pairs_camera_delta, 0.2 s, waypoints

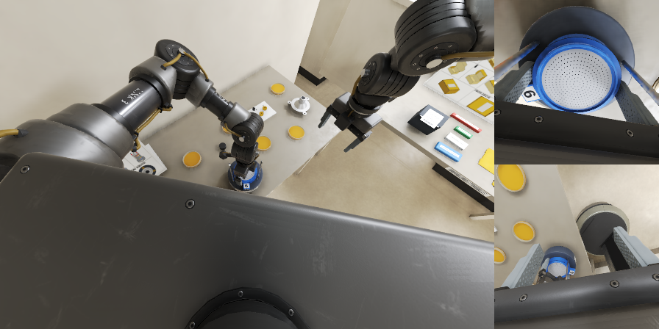R 272 -89 510, 0 40 92, 58 75 -33, 98. L -7 32 730, 0 40 92, 42 -83 36, 110. Base. Camera 751, 0 -40 -92

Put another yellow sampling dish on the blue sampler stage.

R: position x=+0 y=+0 z=+0 rotation rx=+0.0 ry=+0.0 rz=+0.1 | L: position x=+0 y=-11 z=-26 rotation rx=-0.1 ry=+0.0 rz=+0.0 | base forward=+0 left=+0 turn_left=+0.0
